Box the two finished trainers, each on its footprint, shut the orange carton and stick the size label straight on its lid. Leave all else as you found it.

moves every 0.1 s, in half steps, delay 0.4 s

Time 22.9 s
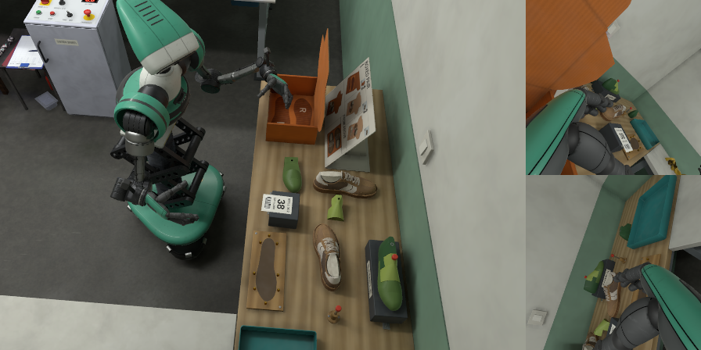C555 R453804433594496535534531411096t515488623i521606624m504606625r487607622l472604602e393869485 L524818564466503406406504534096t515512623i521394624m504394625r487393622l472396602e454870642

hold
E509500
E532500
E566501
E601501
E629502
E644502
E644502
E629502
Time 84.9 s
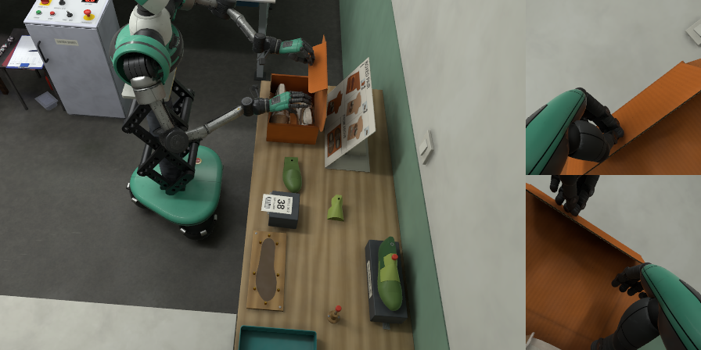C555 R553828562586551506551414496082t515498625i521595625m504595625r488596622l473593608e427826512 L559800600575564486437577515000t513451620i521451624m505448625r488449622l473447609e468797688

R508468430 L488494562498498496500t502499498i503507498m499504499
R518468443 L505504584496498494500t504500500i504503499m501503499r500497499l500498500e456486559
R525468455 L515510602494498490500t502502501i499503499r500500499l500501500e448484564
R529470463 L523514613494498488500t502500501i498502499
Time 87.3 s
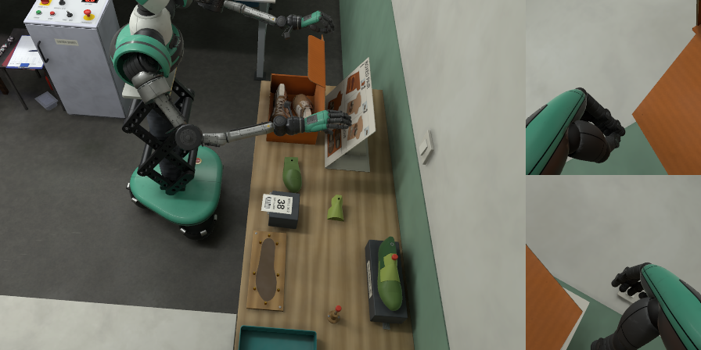C555 R584804518585553505553415497082t515498625i521595625m504595625r488596622l473593608e447805501 L589809663587547484453588503000t513455621i522450625m503449626r487450621l473447609e457800700

R500500504 L498498496
R500500512 L498498488
R499498522 L495498478i501497501
R495498532 L493500468t501501500
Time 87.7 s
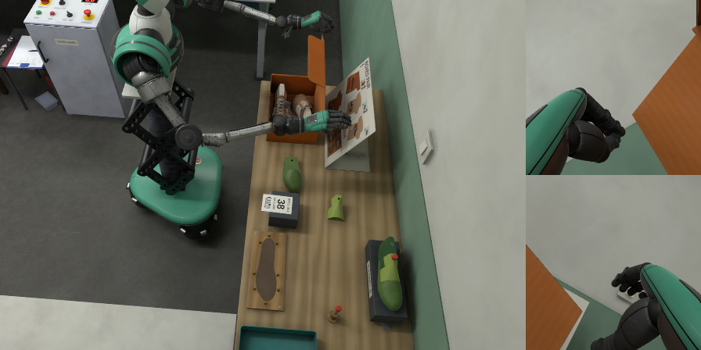C555 R583804518585553505553415497082t515498625i521595625m504595625r488596622l473593608e447805501 L589809663587547484453588503000t512456622i522451625m503449626r487450621l473447609e457800700

R489500536e496504500 L487500464m500501499
R481500535e492504496 L479500469
R475500529e486504490 L471500475
R469500525e482506487 L465500477m500501500
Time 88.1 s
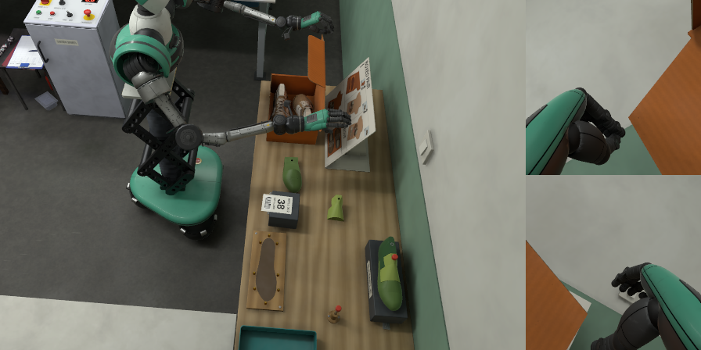C555 R583804521585553505553415497082t515498625i521595625m504595625r488596622l473593608e447806502 L589809660587547484453588503000t512457621i522452625m504449626r487450621l473447609e457800699

R461502523e475506483 L459502481t501501501
R455500523e471504479 L455500483t502495499i500502499m501503499
R453500525502500502500t504500500e471500477 L449500478t505480492i498513494m501507496r500504500l500503500
R453502531502500506500t507500500e475494477 L447500470t508467482i497521489m501511494l500504500
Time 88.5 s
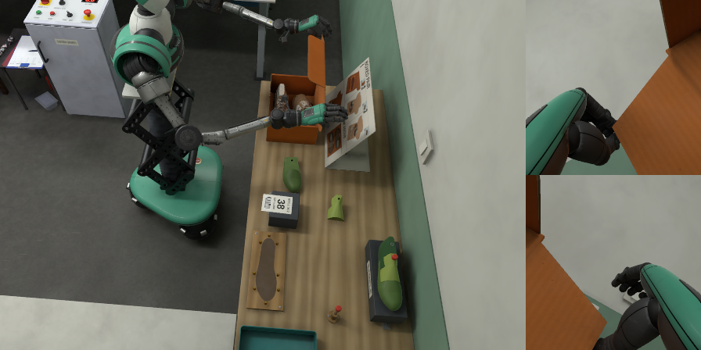C555 R580804528585553505553415497082t515498625i521595625m504595625r488596622l473593608e445807500 L584809654587547484453588503000t512457621i523451625m503449625r487450621l473447609e455801701

R455504537504498510500t511500501e483484476 L449502462t508467481m501512493
R459508543505496518500t513500501e491476476 L451502459t508470482i497511493r500501500
R467510543507494524500t513500501e499472478 L457504461t508472483i498513492
R475508543511492526500e507468482 L463502463t509472482i499514491
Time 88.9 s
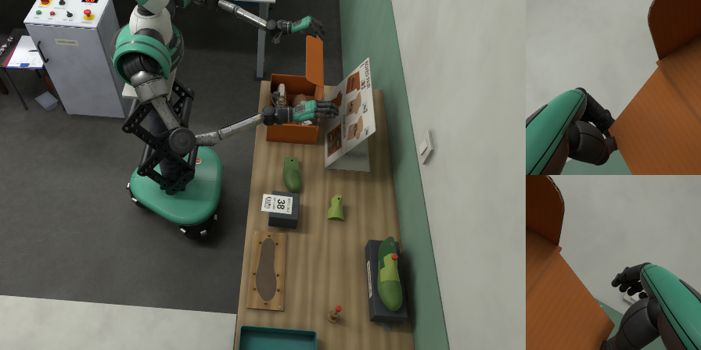C555 R571805531585553504553415497083t507498624i521595625m504595625r488596622l473593608e439806496 L575809652587547485453588503000t511454620i523458623m503449626r487451621l473448610e450800706

R487504538517488527500t508500500 L471502467t509472482i498515491
R499502532523484531500t506501500 L477502469i499512492r500496500l500496500
R507498528529480535500t504502500 L483502472
R511494524531478537500t502502501 L487500472
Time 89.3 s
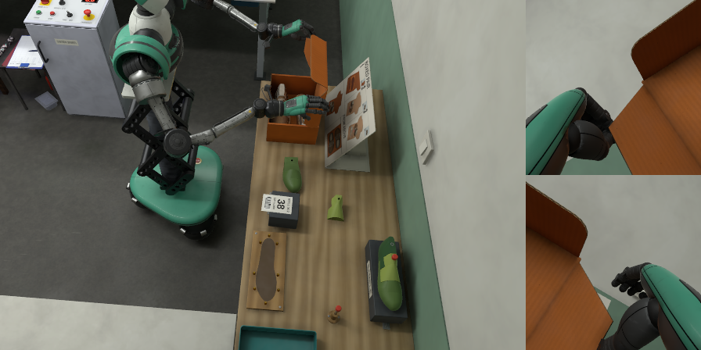C555 R563806539577563508563423496083t516498624i521595625m504595625r488596622l473593608e438801491 L565809645587547484453588503000t512448619i520460621m501448626r487453621l473451609e447801708

R513494522529476535500t501502501 L489500474500502500500
R513496520527474533500t500501500 L489500476500504500500i499512493
R511498522527476531500t500501500 L491500478502508500500
R513500524527476531500t500501500e533474517 L493500478504514500500t508475484
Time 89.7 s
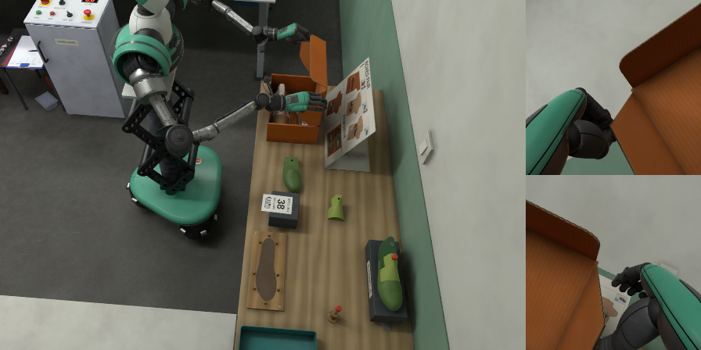C555 R563807546560575528579439493083t520498624i521595625m504595625r488596622l473594608e443791489 L561810639587547484453588503000t512446619i520459621m501448626r487450621l473448609e447802707

R513506530525476529500t500501500e537502531 L493500478504520500500t506482490i500508494m504511494
R507508532523474525500 L491502480504522502500t505490496i501504496m504509495
R499510530521476519500t501501500 L488504484504522504500t503497500i502499498m503507496
R479512523516482504500 L478512489504518504500t501505504i502495502m501506498
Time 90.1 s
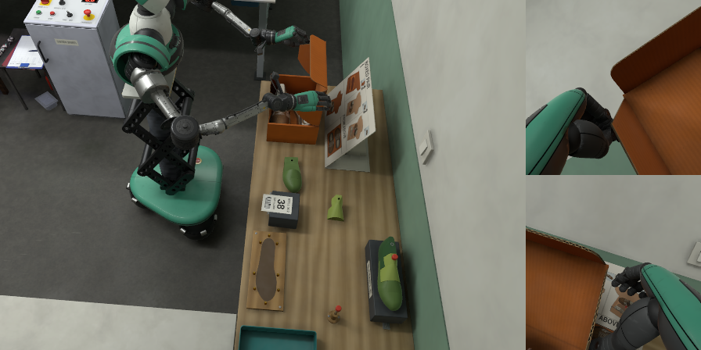C555 R564806551537578550591458498082t517499624i521595625m504595625r488596622l473594607e449781490 L559810634586547481453588506000t512446618i520459621m501448626r487450621l473447609e447802706

R458516515510490488500 L468518493502512506500t498512505i501492503m500504498e484488516
R442518508503496476500i500499500 L460524497500506506500i501493503m501504498e481490519
R434518504499498470500 L456526501500502506500t498511504
R432524504499498466500 L456536501500500508500i502495503
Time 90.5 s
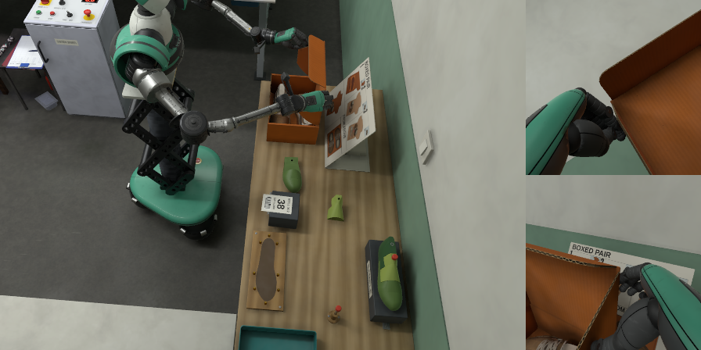C555 R565808557515573566596472509083t515498624i521596625m504595625r488596622l473594607e454786495 L557811630582549470453587515000t515445619i523458620m504447627r487449621l473447609e446801709

R434528508499498464500 L458540501500500510500t497510503i503495503
R440534510499498462500 L460546501500500510500
R444538512499498460500i501498500 L462548503500500508500
R450540512499498462500t502500501i501498501 L466548505500500508500t496510503i503495502
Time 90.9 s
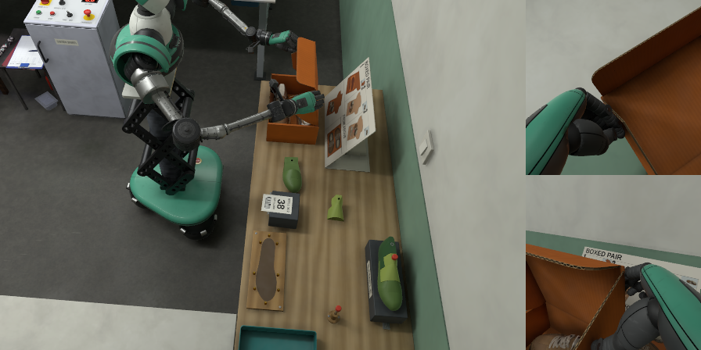C555 R555812558526569568589456511082t515499624i520596625m504595625r488596622l473594607e442791488 L549816630579552468451585518000t514447621i522455621m503447627r487449621l473447609e442799712

R456542505497498464500 L470542511500500508500
R468534501495498472500i501498501 L477524523500500506500t495510503i503495503
R476526499491496482500t502500500 L483500537502500504500t495510502i503495503
R488512498488494492500t501504500i500497500m500498500r500495500l500499501 L487472546502498502500
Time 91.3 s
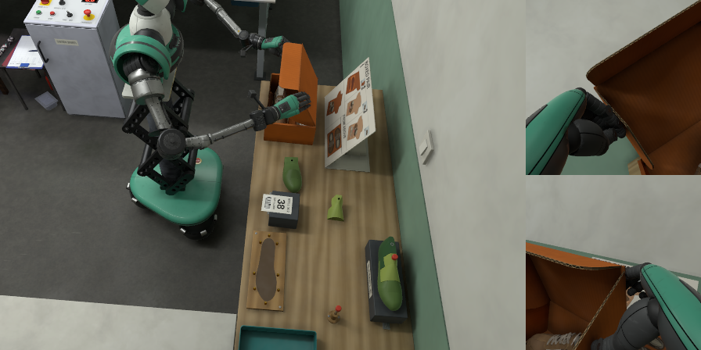C555 R544818559542561567575435512082t515499624i520596625m504595625r488596622l473594607e428807490 L541825630575557468445582518000t514447620i524455622m504447627r487449621l473447609e437800714

R494504496484492500500t501512501i500493501m500496500r500494500l500498501 L489450548500496500500e481442533
R498498494484492504500t501521501i500489501m500494500 L485428538502494496500
R498498494484490504500t501514501i500491501m500496500 L481412527502492494500m500502499
R498498494486490504500t501506499m500497500r500497500l500497501 L474408513504490494500t495507502i501499500
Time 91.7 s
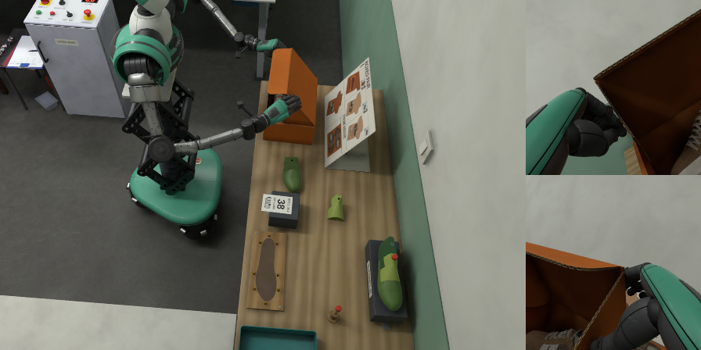C555 R538824559551558564563424519082t515499625i521595626m504595625r488595622l473594608e420818497 L536828637573560468442580518000t514449620i526452624m504448626r487449621l473447609e433796718

R500496494486492504500t501498499i499495500m500498500r500496500l500496501 L474410499504488494500
R500498494488494504500t500495499r500495500l500495501 L475430471502490494500
R500500494490496504500t499490499i500499499m500502500r500503500l500501500 L480452443502494496500
R500500494494496504500t500487499i500504499m500507500r500509500l500509497 L483478414i498501500
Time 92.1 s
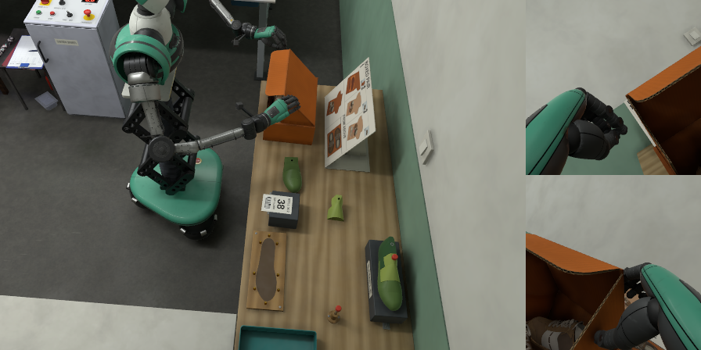C555 R537824558546565561563428529063t515513626i521592626m504590625r488590622l473592608e423811492 L534814643576559472444581516000t514451621i527450625m504449626r487449621l473447609e429784724

R500498494496498504500 L485492398i497501500m500500499e559570454
R498500496496498504500t500494500i500503500 L485502390i497501500e566576440
L485502390t496506501m499500500e566576428
L487506390e560574418
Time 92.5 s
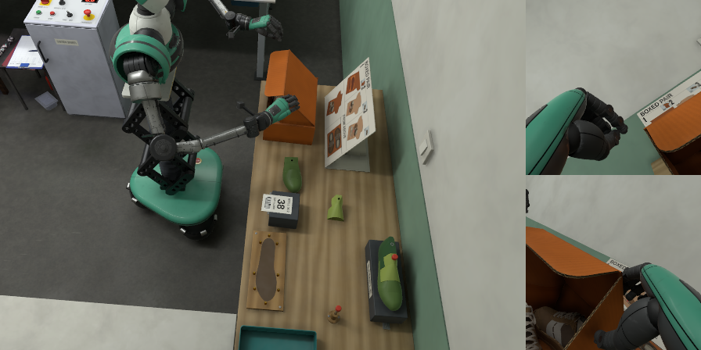C555 R537824557541571558564433537070t515507625i521593625m504590625r488588622l472589609e425807490 L529801636579557478445582515000t514452621i527450625m504450626r487449621l473447609e433787722

Ri500498501 L489506392i499502499e555566412
L491508396e549556408
L491510404t497505501e541548413
Ri501497501 L492506424i499501500e530532431
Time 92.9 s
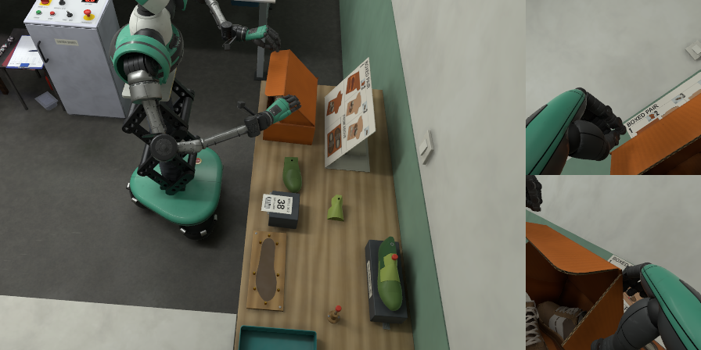C555 R537824557539573557565435539083t515499624i521598625m504595625r488596622l473597606e426806488 L526801615579557478445582515000t513453621i525450625m503450626r487449621l473447609e446802708

L494504450e519520453
R500498502 L497500476e509508476
Ri500497500 Le502504492
hold
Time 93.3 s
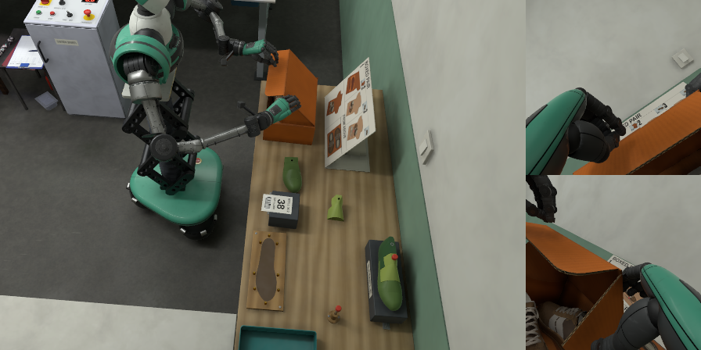C555 R537824557539573557565435539083t515499624i521597625m504595625r488596622l473597606e426806489 L523803594579557478445582515000t512455621i524451625m503450626r487449621l473447609e454812691

Ri500497500
Li499501499
R496500500 L498504502
R494500502500502500500 L496512502
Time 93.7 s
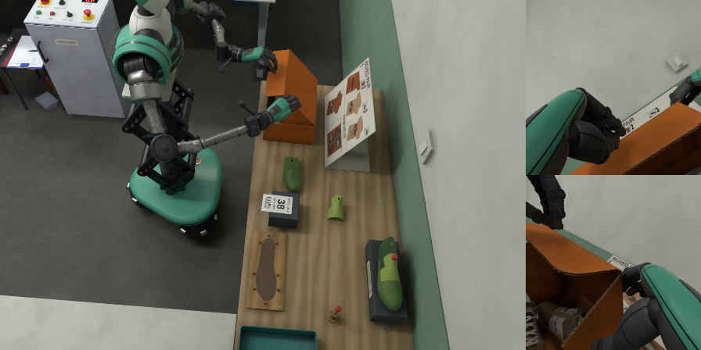C555 R537824557539573557565435539082t515499624i521596626m504595625r488596622l473597606e426806489 L523803590579557478445582515000t512456621i523451625m502449626r487449621l473447609e455813688

R490500502 L492524504500502500500
R484500504498504500500e492480484 L490534506500504500500i500501500
R482500503498504500500i501496501 L490544508500506500500
R482500505500504500500 L490550506
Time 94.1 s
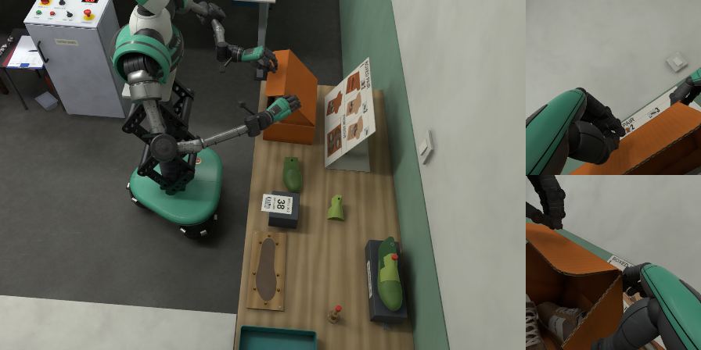C555 R537824557539572557565435539082t515499624i521596625m504595625r488596622l473597606e425806488 L523804590579557478445582515000t511456621i523452624m502449626r487449621l473447609e454813688

R484504504500502502500 L494554504500502500500e484506510
R488504502498502502500 L498554500e490508504
R490506500498502502500 L506552500t500498500i499503499m501502499
R490508500498504504500i500501499 L508554500t501496500
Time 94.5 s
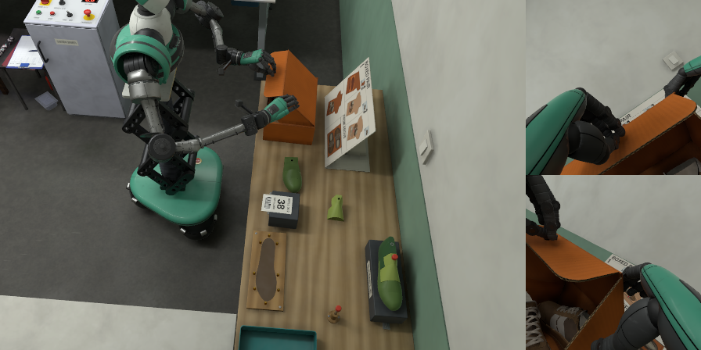C555 R535824557541573555566435537082t515499624i521596625m504595625r488596622l473597606e423802486 L521811591579557475446582516000t511456621i523452624m502449626r487449621l473447609e450814691

R488510502496504506500i500502499 L510550500t502494499m501503498
R486512502494504508500i499503499 L510548500t503494498i499503498
R482516503492506510500 L510546500t503493498i498504498m501504498
R480516501490508510500 L506546500t503492497
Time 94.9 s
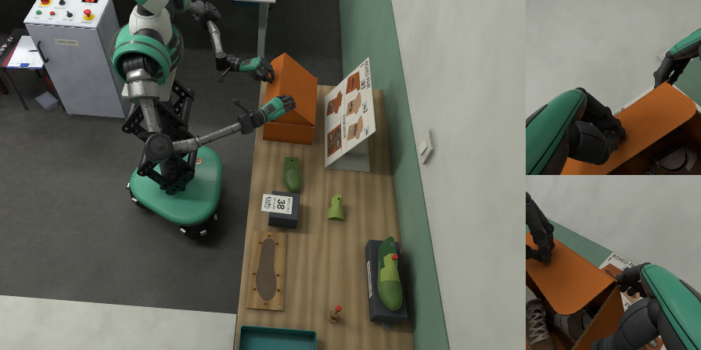C555 R532825558540574554568436537081t515499624i522592626m504595625r488596622l473597606e422800483 L521821591579556475446583517000t511457621i522453624m503449626r487449621l473447609e448816691

R478518505488510510500e486504498 L504544500t502500501i499501500m501502500
R476524507486512512500e478534511 L500542500t502502501i500501500m500501500
R474528507482516517500i501498501e478544517 L496540500i500501500
R474530507479518519500i501497501 L492536500i500500499
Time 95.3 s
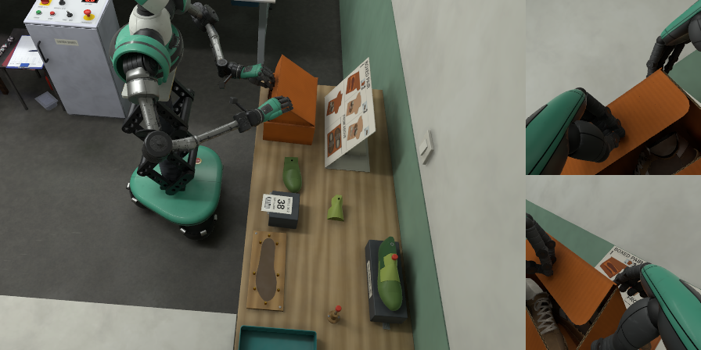C555 R528828558538578549573442537082t515499624i521596625m504595625r488596622l473597606e423792480 L522831591579556475446583517000t512455621i522452624m503449625r487449621l473447609e446819690

R476532507479518519500 L488528502i500501500
R480534507480516517500i501495501m500497501 L482516507i501500500e492500510
R482532505482514517500i501494501 L472502515e491494518
R488526502486510512500i500493501m500495501 L467484521t501500500i500501499m500499500
